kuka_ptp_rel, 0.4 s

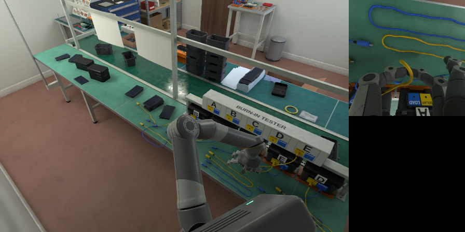R joints 35 61 -65 110 -83 -62 55, 128 -567 805, 4 -20 -98, 100 6 3, 0, tips 0 -12 158, 30 100 173, 0 8 161, -30 100 173. Torso joints 704. Base. Camera -42 220 1868, 49 -55 -68, -76 -65 -3

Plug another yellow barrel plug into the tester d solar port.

PTP_REL {A1 -2.07, A2 1.53, A3 0.89, A4 -2.16, A5 -0.57, A6 1.18, A7 6.66}
SET_thumb({thumb_x 0.0, thumb_y -2.6, thumb_z 0.7})
SET_index({index_x 0.0, index_y 2.2, index_z -1.3})
SET_middle({middle_x 0.0, middle_y 3.3, middle_z 1.2})
SET_ring({ring_x 0.0, ring_y 2.6, ring_z -1.3})
SET_torso({t1 1.0})
